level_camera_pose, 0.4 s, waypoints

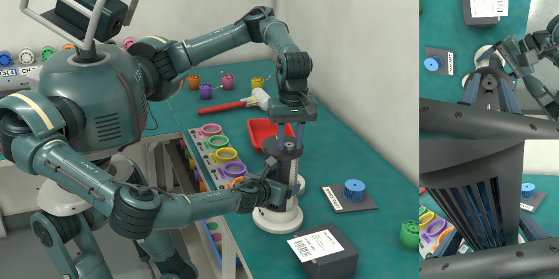R 176 746 1010, 53 35 77, 83 0 -56, 91. L 188 603 977, 1 100 1, -100 1 -7, 32. Base. Camera 871, -1 52 86, 100 2 0
R544687502553535577583500444091 L547651494501600501400501493032 B500500500

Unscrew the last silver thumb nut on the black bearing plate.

R544687502553536577583499444088 L547651494501600500432500573032
